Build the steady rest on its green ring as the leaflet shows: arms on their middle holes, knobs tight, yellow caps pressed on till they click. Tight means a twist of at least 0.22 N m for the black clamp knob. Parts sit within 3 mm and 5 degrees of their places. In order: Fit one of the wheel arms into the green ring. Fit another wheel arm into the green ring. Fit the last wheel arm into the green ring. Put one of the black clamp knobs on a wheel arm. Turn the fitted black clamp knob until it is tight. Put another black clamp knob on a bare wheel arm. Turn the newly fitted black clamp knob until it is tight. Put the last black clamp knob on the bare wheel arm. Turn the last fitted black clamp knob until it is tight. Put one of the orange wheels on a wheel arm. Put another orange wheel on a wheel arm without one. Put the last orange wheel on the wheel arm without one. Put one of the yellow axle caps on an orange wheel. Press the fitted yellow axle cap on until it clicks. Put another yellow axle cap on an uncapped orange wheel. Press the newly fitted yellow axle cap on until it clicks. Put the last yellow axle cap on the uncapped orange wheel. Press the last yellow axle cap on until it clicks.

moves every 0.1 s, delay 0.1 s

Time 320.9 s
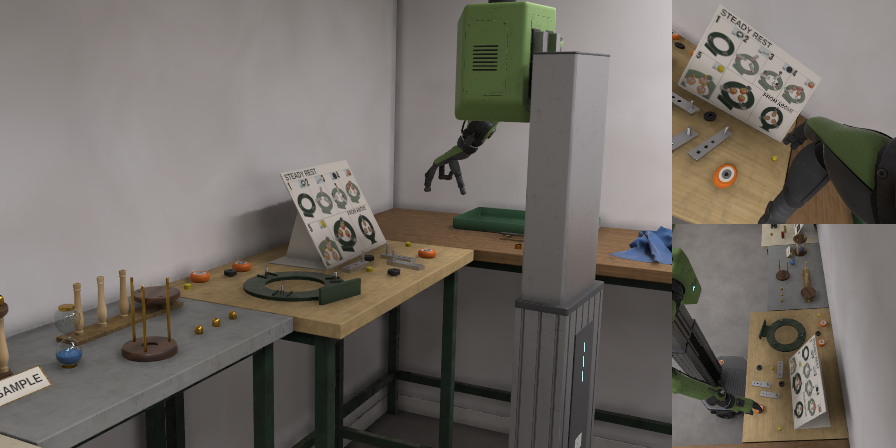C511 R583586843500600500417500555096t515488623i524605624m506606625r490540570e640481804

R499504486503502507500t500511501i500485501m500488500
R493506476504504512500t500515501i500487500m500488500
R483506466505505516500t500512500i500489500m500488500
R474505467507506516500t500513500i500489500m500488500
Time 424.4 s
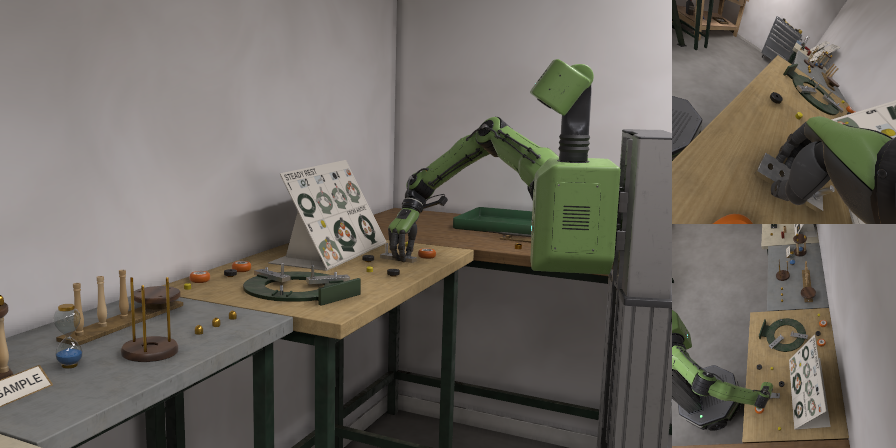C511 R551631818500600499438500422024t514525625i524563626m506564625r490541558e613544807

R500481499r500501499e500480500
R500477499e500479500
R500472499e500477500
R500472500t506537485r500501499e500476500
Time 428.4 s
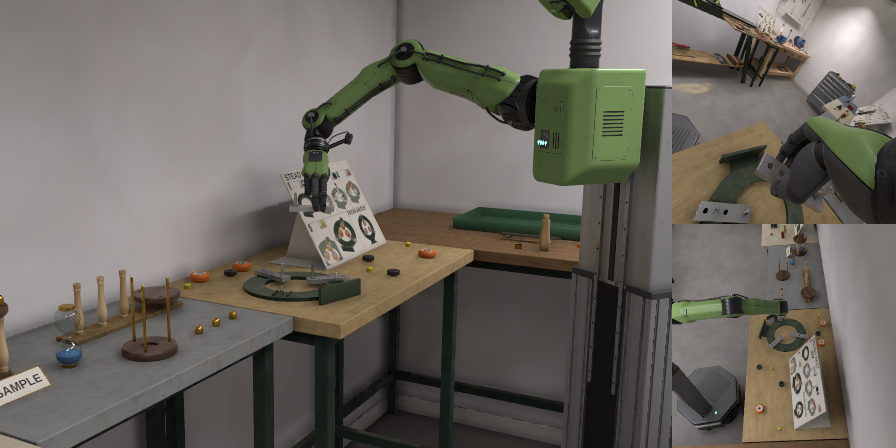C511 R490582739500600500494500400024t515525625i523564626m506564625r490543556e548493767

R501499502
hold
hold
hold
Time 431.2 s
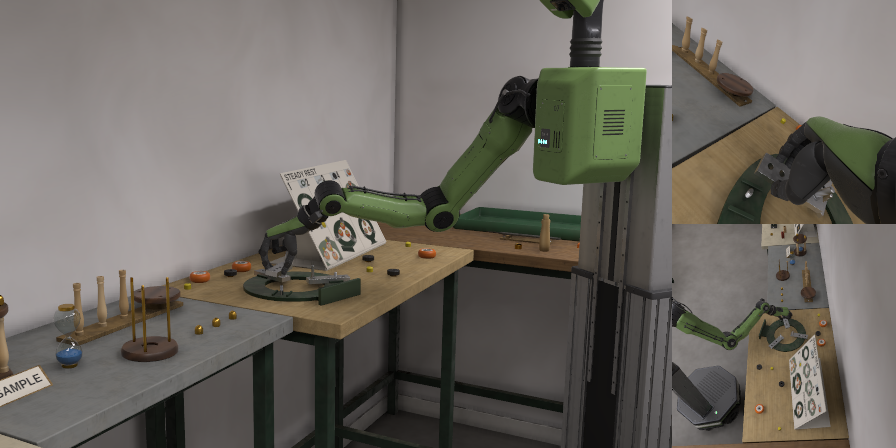C511 R463618722489599501406489532024t514525625i523564626m506564625r490543556e565584739

R495499491499502491500
R500498498
hold
hold
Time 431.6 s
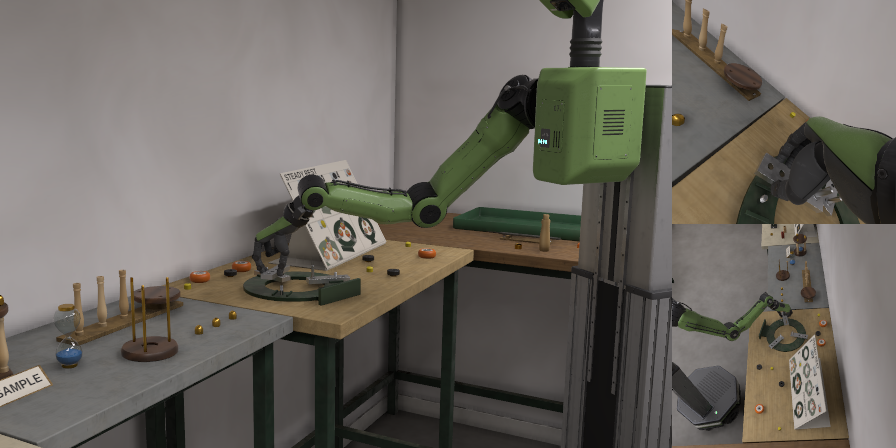C511 R461618718500600500406500534024t514525625i523564626m506564625r490543556e555580729

R504501499
R508503497
R512506496500499500500
R514507495500498500500
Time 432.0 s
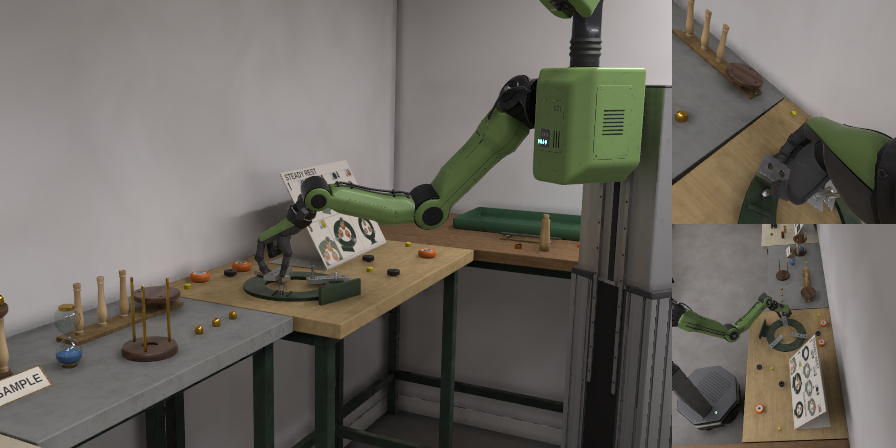C511 R463619717500600500406500534024t514525625i523564626m506564625r490543556e557581730

R510507496500498500500i498481493m499483492
R505506498
hold
hold
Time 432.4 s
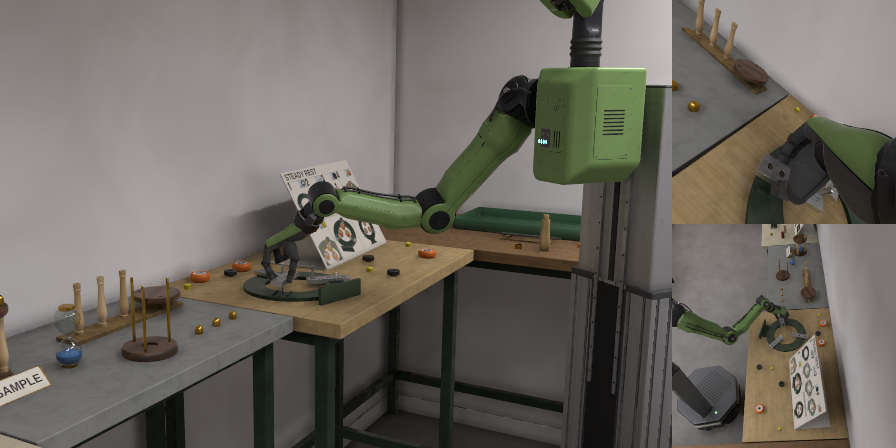C511 R467622716500600500405500532024t514525625i524563626m505564625r490543556e561584731

R500500500
hold
hold
R500501499501499500500
R500504499
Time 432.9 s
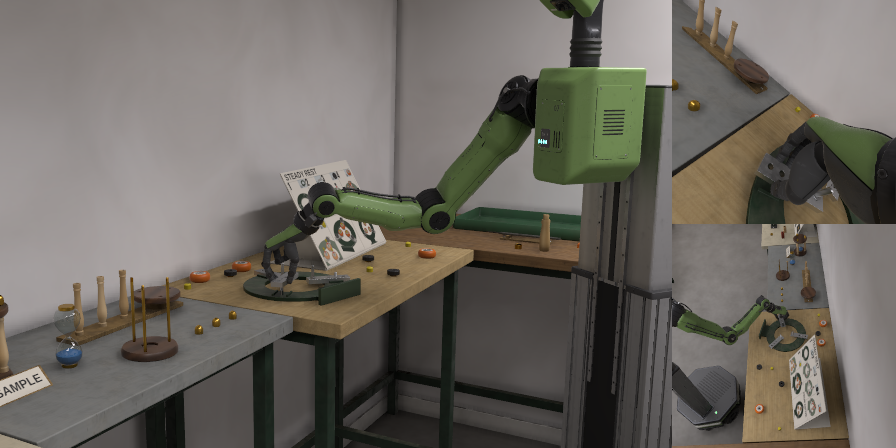C511 R467623716500600500405500532024t514525625i524563626m504564625r490543556e561584731

R500505500
R501505500500500500500
R501505500500499500500
R500505500
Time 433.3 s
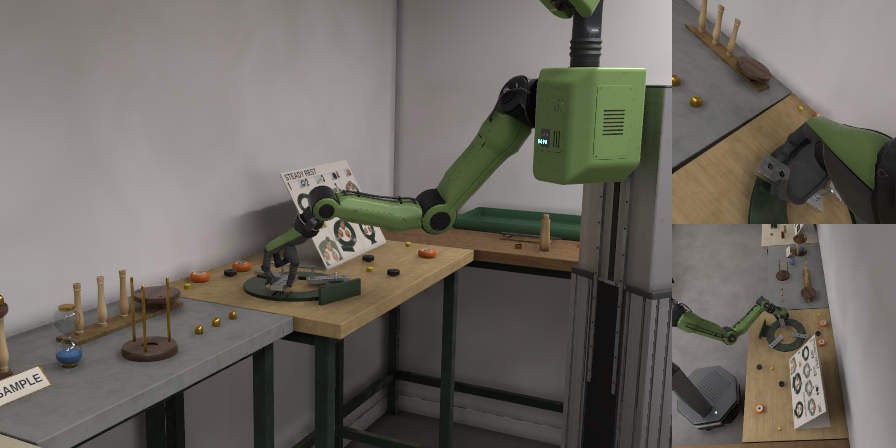C511 R467625716500600500405500531024t514525625i524563626m504564625r490543556e561584731

R500505500
R500505499
R500506500500499500500
R500505500
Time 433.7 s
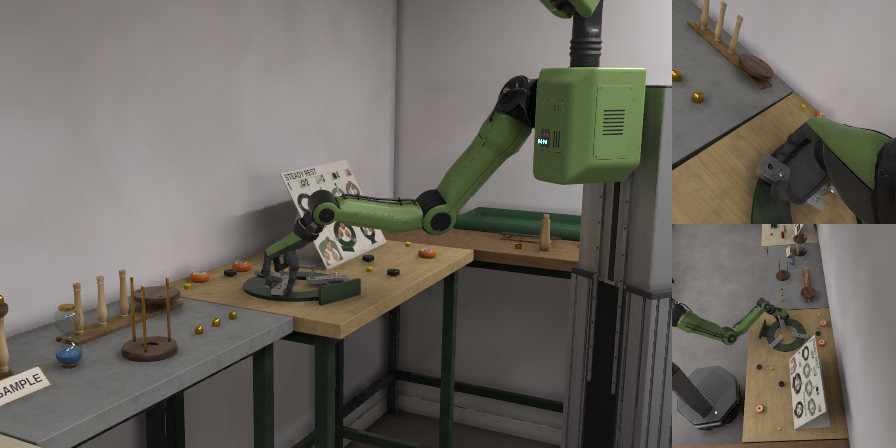C511 R467628716500600500404500530024t514525625i524563626m504564625r490543556e562584730

R501505500
hold
hold
R500500500
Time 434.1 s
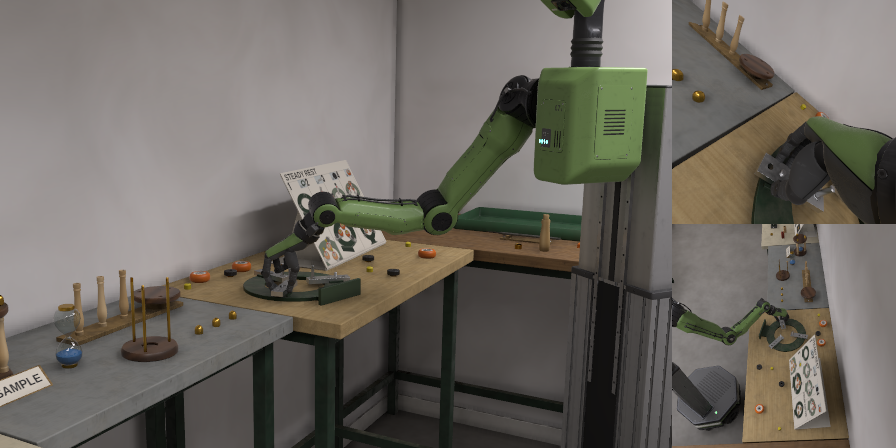C511 R467628716499600500404499529024t514525625i524563626m504564625r490543556e562584730

hold
R500500500500500500500
R500500500
hold
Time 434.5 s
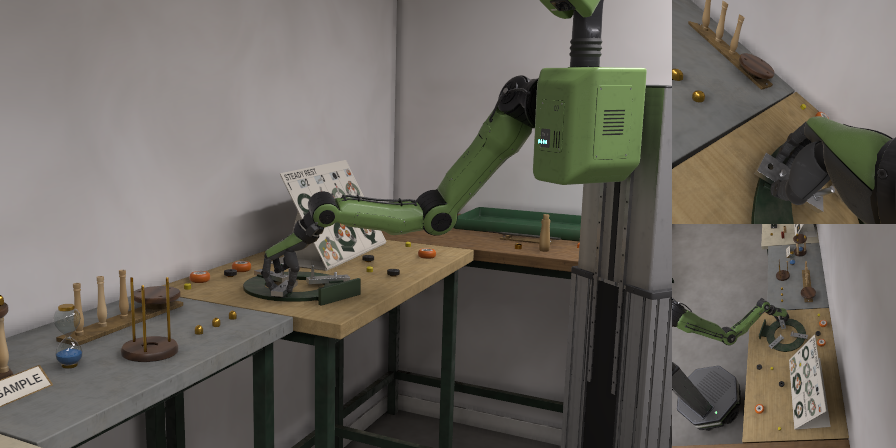C511 R467628716500600500404500529024t514525625i524563626m504564625r490543556e562584730

hold
R500501499t502520495i499490497m501491496
Rt501500500i500500501m500499500
Rt500499500i500502500m500501500
Rt500498500i500503500m499503500
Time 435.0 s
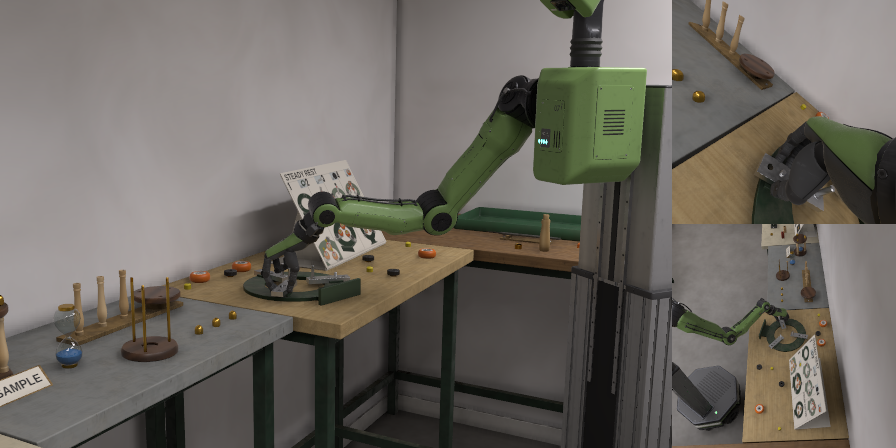C511 R467628716500600500404500529025t514524625i524564626m505565625r490543556e562584730

Rt500497499i500503499m499503499
Rt501494499i500510499m500508500r500499502
Rt501493499i499511499m501513500r500499505
Rt501496500i499508500m502513500r500499505
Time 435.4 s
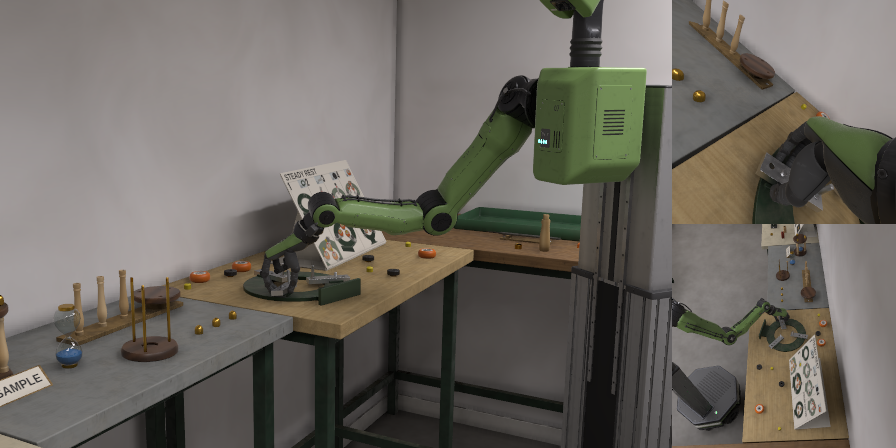C511 R467628715500600500404500529033t514520624i524569626m504569625r490543556e562584730

Rm502504500r500499506
Rr500499505
Rt500501500m500496500r500499504
R500499500m500498500
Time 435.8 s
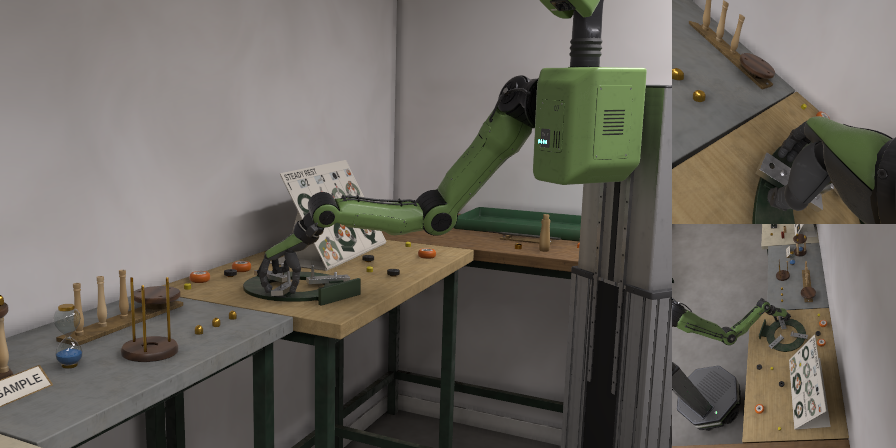C511 R467629715500600500404500529046t515516624i523577626m506578625r490541563e562584730

R500494500r500500501
R500485500500502500500r500500501
R500480500
R500479500500502500500
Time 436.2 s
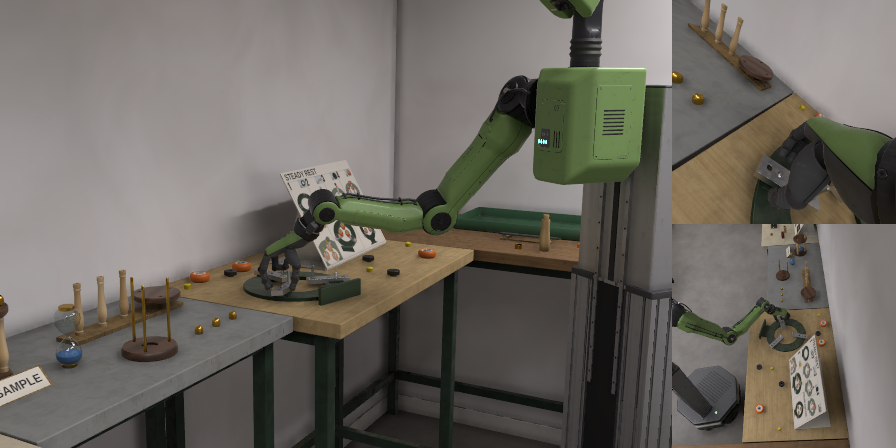C511 R467626716500600500405500530045t515517624i523577626m506576625r490540566e562584731

R501484500500502500500
R500492500
hold
hold
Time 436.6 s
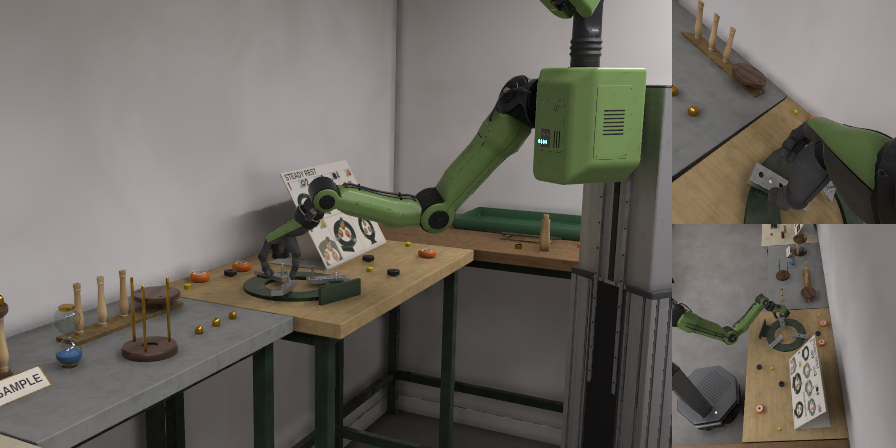C511 R467619715500600500405500533044t515517624i523577626m506576625r490540566e560583731

hold
R499502491500496500500t500505500i500494499m500495500
R497505482500493500500
R498511483500493500500
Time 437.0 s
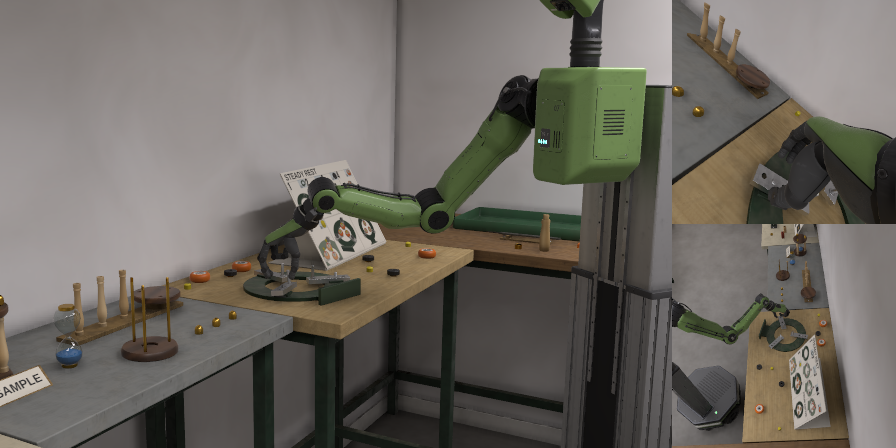C511 R467620713500600500404500529040t515519624i523574625m506574625r490540566e560583730

R499514490500495500500t500504500i500496500m500495500
R500510496
Rt500503500i500497500m500495500
Rt500503500i500496500m500495500
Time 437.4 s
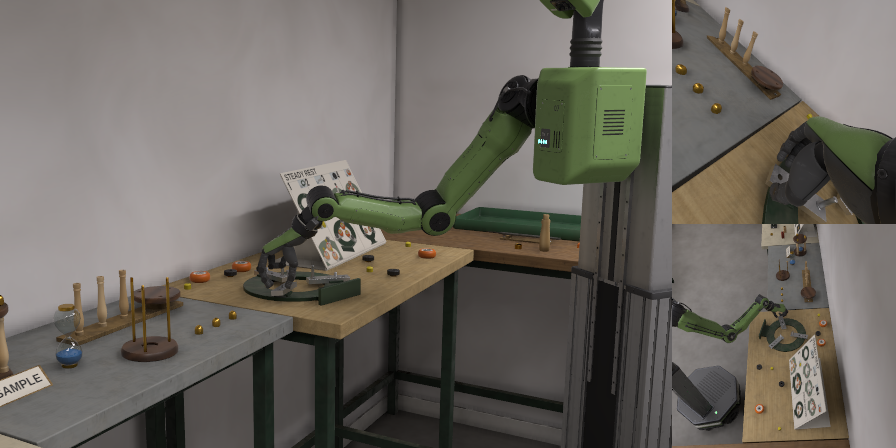C511 R466624709500600500403500523030t515523624i523569625m506568625r490540566e560584727

Rt500504500m500495500
Rt500504500i500497500m500495500
R500501500t500504500i500496500m500495500
R500504500t500504500m500495500
